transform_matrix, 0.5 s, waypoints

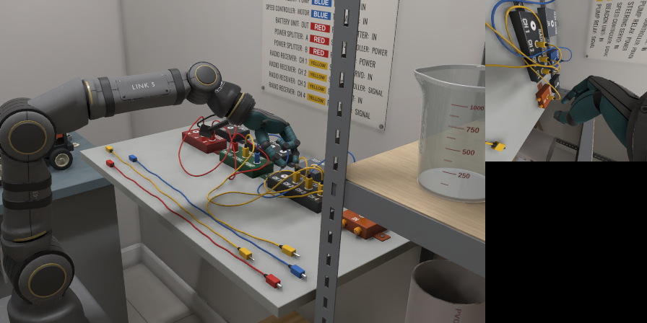R 486 -191 129, 0 -71 -70, 100 -2 3, 9, tips 13 24 104, 13 55 105, 5 36 61. Base. Camera -135 -864 511, 56 73 -39, 80 -61 0
matrix: 0.035 0.999 0.005 0.486 0.704 -0.021 -0.709 -0.191 -0.709 0.028 -0.705 0.129; gripper: 0.009; thumb: 0.013 0.024 0.104; index: 0.013 0.055 0.105; middle: 0.005 0.036 0.061
base: 0.000 0.000 0.000

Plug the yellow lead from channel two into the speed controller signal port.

matrix: -0.058 0.996 0.070 0.415 0.706 0.091 -0.702 -0.271 -0.705 0.008 -0.709 0.040; thumb: 0.013 0.023 0.104; middle: 0.005 0.036 0.062
